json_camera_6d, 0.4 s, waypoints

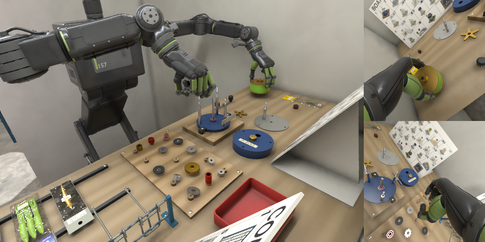R 34 -62 579, 7 87 50, 91 14 -38, 17, tips 16 25 106, 17 69 108, 6 44 74, -10 40 66, -22 39 60. L 357 -179 965, 6 86 51, -52 -41 75, 79, tips 15 -1 125, 24 -95 126, 6 -96 125, -10 -42 57, -22 -42 51. Base. Camera 408, -7 -87 -49
{"right": {"position": [0.034, -0.062, 0.579], "rotation": [0.401, -0.480, 0.780, 0.913, 0.145, -0.381], "gripper": 0.017, "thumb": [0.016, 0.025, 0.106], "index": [0.017, 0.069, 0.108], "middle": [0.006, 0.044, 0.074], "ring": [-0.010, 0.040, 0.066], "little": [-0.022, 0.039, 0.060]}, "left": {"position": [0.357, -0.179, 0.965], "rotation": [-0.851, 0.307, -0.425, -0.521, -0.407, 0.750], "gripper": 0.079, "thumb": [0.015, -0.001, 0.125], "index": [0.024, -0.095, 0.126], "middle": [0.006, -0.096, 0.125], "ring": [-0.010, -0.042, 0.057], "little": [-0.022, -0.042, 0.051]}, "base": [0.000, 0.000, 0.000]}

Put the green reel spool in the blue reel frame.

{"right": {"position": [0.034, -0.062, 0.579], "rotation": [0.401, -0.480, 0.780, 0.913, 0.144, -0.381], "gripper": 0.016, "thumb": [0.016, 0.025, 0.106], "index": [0.017, 0.069, 0.108], "middle": [0.006, 0.044, 0.074], "ring": [-0.010, 0.040, 0.065], "little": [-0.021, 0.040, 0.059]}, "left": {"position": [0.315, -0.203, 0.901], "rotation": [-0.889, 0.274, -0.366, -0.454, -0.430, 0.781], "gripper": 0.064, "thumb": [0.016, -0.031, 0.123], "index": [0.023, -0.078, 0.127], "middle": [0.006, -0.081, 0.124], "ring": [-0.011, -0.043, 0.056], "little": [-0.021, -0.041, 0.051]}, "base": [0.000, 0.000, 0.000]}
